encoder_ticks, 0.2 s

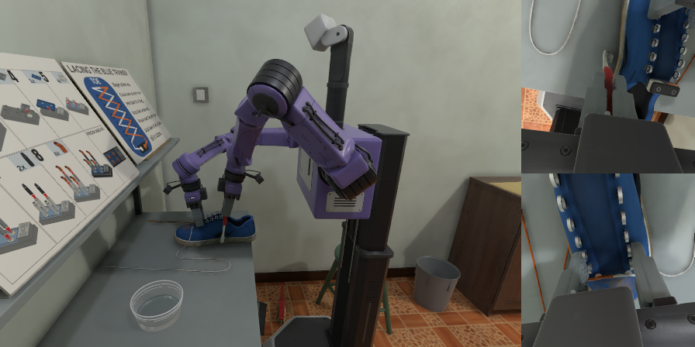R joints 89 18 81 80 -49 -105 -92, 499 -35 84, -17 -2 -98, -10 99 0, 47. L joints 139 17 49 126 -59 -52 111, 396 35 151, 22 -8 -97, 13 -99 11, 9. Torso joints 738. Base. Camera 321 885 567, -4 -95 -31, -100 4 2
3056,2255,2974,2959,1496,858,1001,47,3629,2240,2601,3476,1376,1460,3315,9,738,0,0,2048

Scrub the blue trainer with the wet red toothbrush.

3051,2253,2971,2958,1493,861,1004,37,3645,2266,2595,3490,1388,1445,3298,0,738,0,0,2048
